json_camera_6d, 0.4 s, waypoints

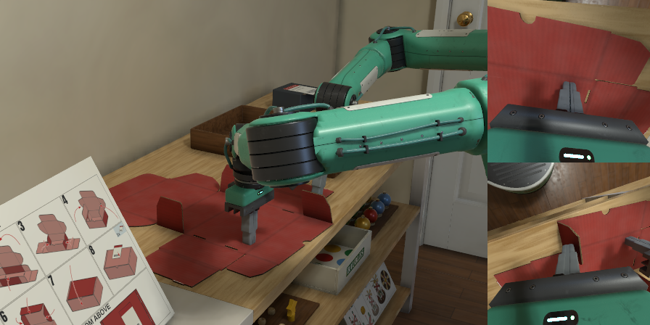R 160 69 1551, -17 98 14, -53 3 -85, 0. L 11 154 1450, -2 93 35, -57 28 -77, 0. Base. Camera 664, 2 -94 -35
{"right": {"position": [0.160, 0.069, 1.551], "rotation": [0.828, 0.220, -0.515, -0.533, 0.026, -0.846], "gripper": 0.000}, "left": {"position": [0.011, 0.154, 1.450], "rotation": [0.824, 0.215, -0.524, -0.566, 0.283, -0.774], "gripper": 0.000}, "base": [0.000, 0.000, 0.000]}

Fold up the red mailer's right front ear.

{"right": {"position": [0.141, 0.103, 1.536], "rotation": [0.828, 0.217, -0.517, -0.520, -0.047, -0.853], "gripper": 0.000}, "left": {"position": [0.011, 0.162, 1.452], "rotation": [0.825, 0.211, -0.525, -0.566, 0.284, -0.774], "gripper": 0.005}, "base": [0.000, 0.000, 0.000]}
